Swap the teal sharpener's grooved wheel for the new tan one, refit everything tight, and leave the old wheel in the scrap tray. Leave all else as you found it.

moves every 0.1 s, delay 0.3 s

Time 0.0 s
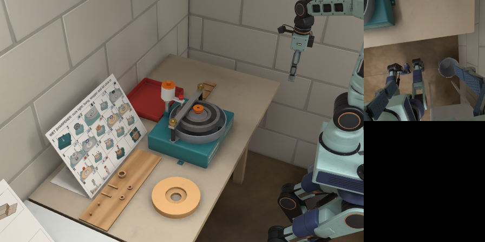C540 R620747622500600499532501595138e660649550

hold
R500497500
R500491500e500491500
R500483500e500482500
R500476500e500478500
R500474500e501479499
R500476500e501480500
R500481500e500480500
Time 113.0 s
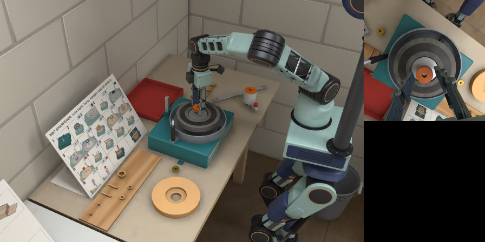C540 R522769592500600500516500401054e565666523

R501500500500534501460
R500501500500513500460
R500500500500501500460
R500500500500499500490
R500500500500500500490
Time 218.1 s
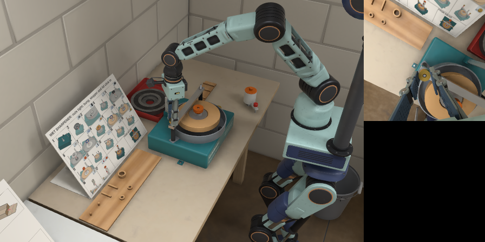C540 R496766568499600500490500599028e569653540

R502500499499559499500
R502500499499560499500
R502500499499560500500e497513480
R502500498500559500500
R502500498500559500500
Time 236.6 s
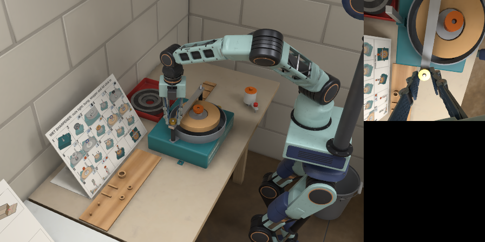C540 R497766568500600500597500474029e565664524

R500501500500559500500e496519483
R500501500500559500500
R500501500500558500500
R500501500500554500500
R500501500500534500500e498512492
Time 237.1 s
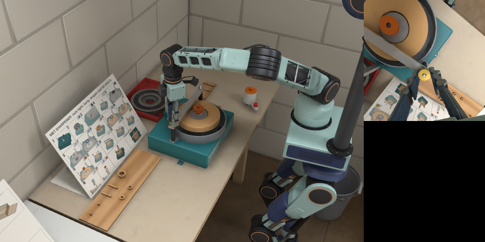C540 R497766568500600499520500402029e563673516

R500501500500513500500
hold
hold
R500501499500499500513
hold
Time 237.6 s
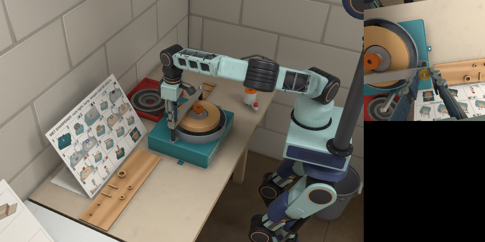C540 R496766568500600500468500405029e562678512

hold
R500500501
R500499501500496500500
R500499501500476500500
R500500500501454500500
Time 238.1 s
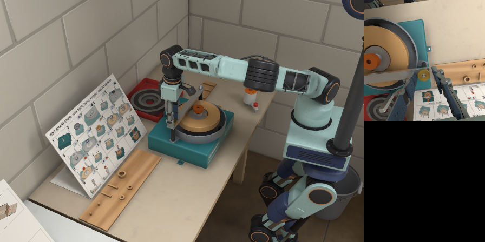C540 R496767568500600500468500405042e562678512

R500500500500443500500e504484510
R500500500500442500500
R500500500500442500500
R501499500501441500500e505484514
R500499500501442500500
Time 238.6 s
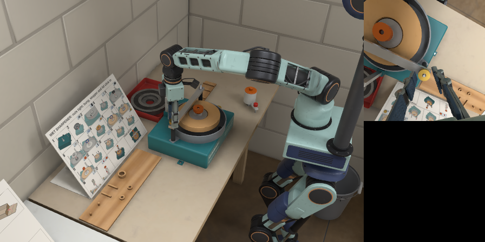C540 R496767568500600500546500411042e564671517

R500500500500442500500
R500500500500442500500e503486517
R500500500500441499500
R500499499500441499500
R500499501500442500500
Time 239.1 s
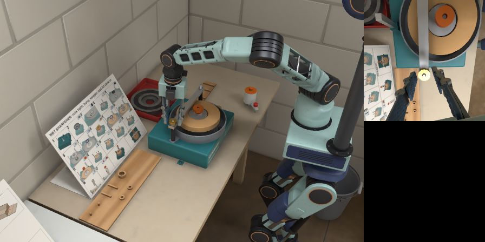C540 R497767568500600500600500501042e566662526

R501500500500442500500e504489516
R500500500500442500500
R500500500500441500500
R500500501500443500500e503492516
R500500500500442500500
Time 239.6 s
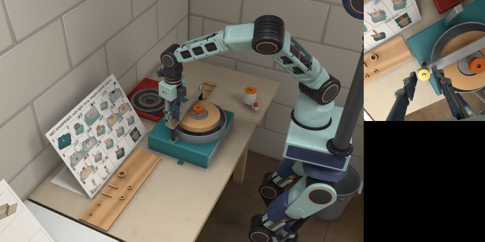C540 R497767568500600500543500590042e568656536

R500500499501442500500
R500499500501442500500
R500500500500441500500e502495515
R500500500500441500500
R501500500500446500460
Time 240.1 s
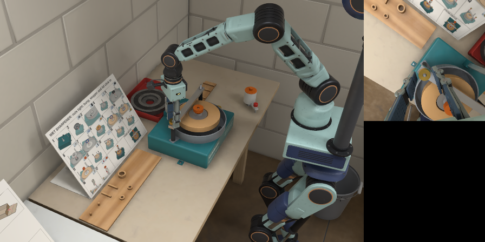C540 R497767568500600501440500580042e569652546

R500499500500467500460
R500500500500488500460
hold
hold
hold
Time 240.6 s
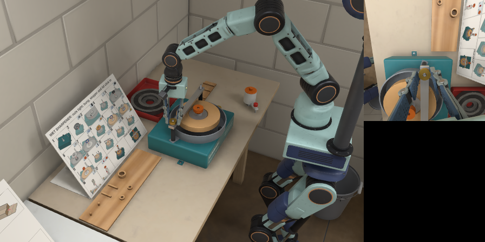C540 R497766568500600500401500517029e570650552

R501501499500505500500
R501501499500525500500
R501501499499547500500e498504485
R501501499499557500500
R501501499500558500500
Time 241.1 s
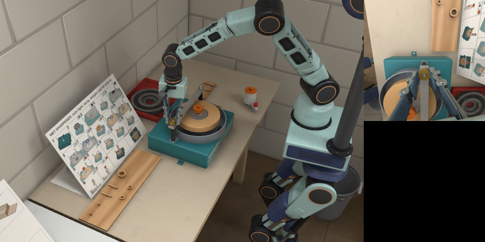C540 R497766568500600500405500532028e570650551

R501501499500558499500
R500501499499559499500e496508481
R500501499499560500500
R500501499500559500500
R500501500500559500500e497510481
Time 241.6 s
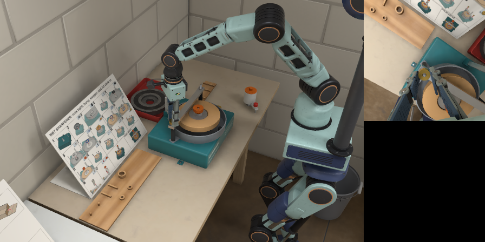C540 R497766568500600500484500599028e569653541

R501501500499558500500
R501501500499558500500
R501501500500558501500e497512480
R501501500500558501500
R501501500500559500500
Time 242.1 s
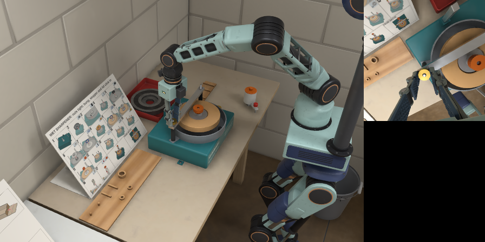C540 R497766568500600500582500558028e567658532

R501501500500558500500e496516481
R501501500500558500500
R501501500500560500500
R501501500500559500500e495518483
R501501500500558500500
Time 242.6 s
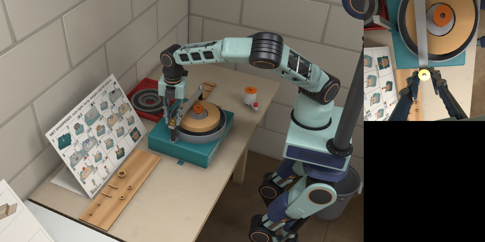C540 R497766568500600500589500454028e565666522

R501501500500558500500
R501501500500560500500e496519486
R501501500500555500500
R501501499500535500500
R501501499500513500500
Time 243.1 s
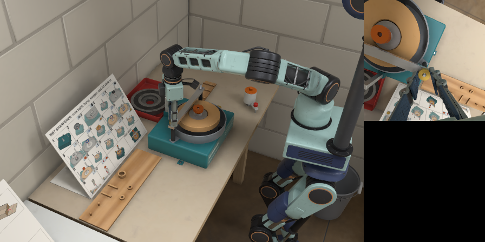C540 R496766568500600500499500400028e563675514

hold
hold
R501501500500501500514
hold
R500501500
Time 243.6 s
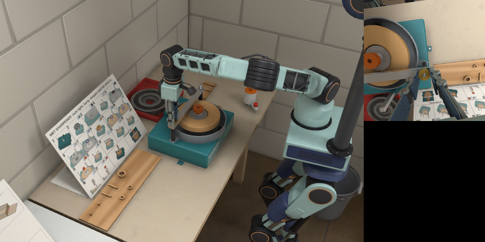C540 R497766568500600500469500405028e562678512

hold
R500498500
R500487500
R501474502500498500500
R506464508500491500500e507484507
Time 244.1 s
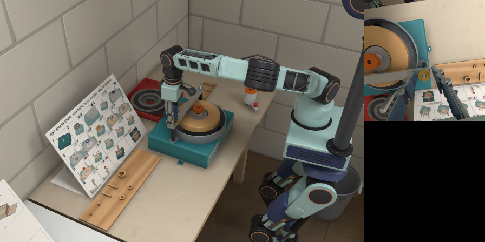C540 R497767568500600500468500405042e563678512

R512460517500483499500
R521466530500470499500
R528477543500458500500
R532490547500453500500
R534497549500450499500e509472533
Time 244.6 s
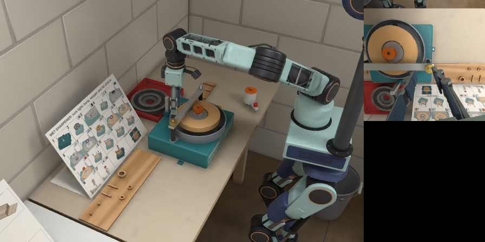C540 R502749575500600500495500400042e567667518

R534502549501449499500
R533506550501449499500
R534509550501449499500
R533512548501450499500
R533517547501449500500e505490540
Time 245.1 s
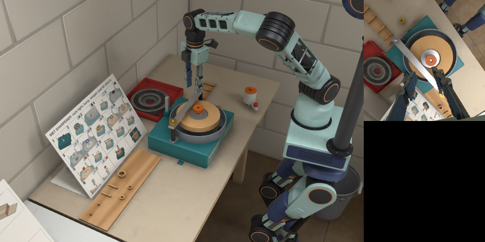C540 R520748602500600500577500436042e573651537

R531522545500449500500
R530529542501449499500
R526534539501450500500
R523541533501450500500
R520546529501450500500e490512538
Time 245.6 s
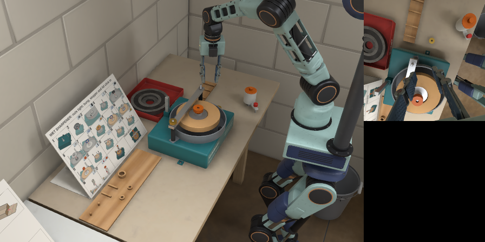C540 R537759627500600499597500526042e575646560

R515551522501452500500
R511553516501457500500
R507549510501469500500
R504542505501481500500
R502533501500490500500
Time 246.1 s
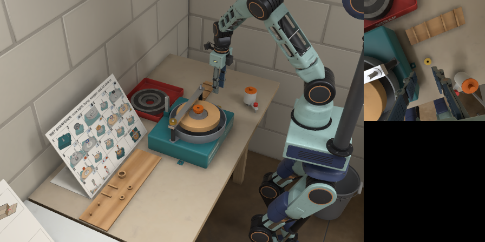C540 R547784641500600499540500592042e570653583

R501521501
R500510500
R500503499501500501500
R500500500
hold
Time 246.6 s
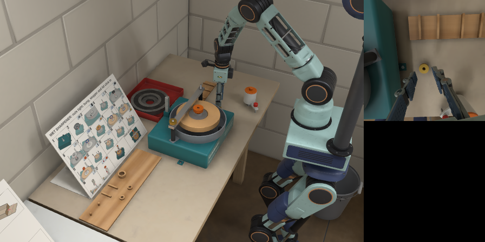C540 R548800642500600499522501597042e566661592

hold
hold
R498510499
R497520499
R498523500e490515508
R500518501500500500500
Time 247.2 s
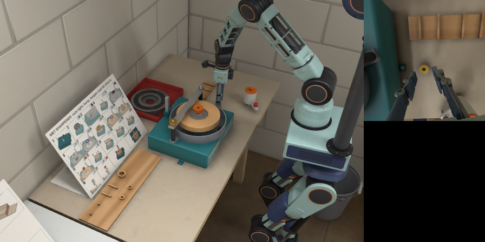C540 R548800642500600500522500597042e566661592

R500510500
hold
hold
R500500500500500500460
R500500500500500500460
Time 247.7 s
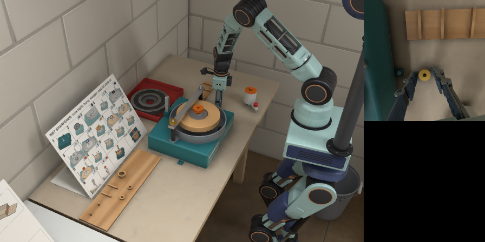C540 R547809642500600500522500598042e562667595

R500500500500500500460
R500500500500500500465
hold
hold
hold
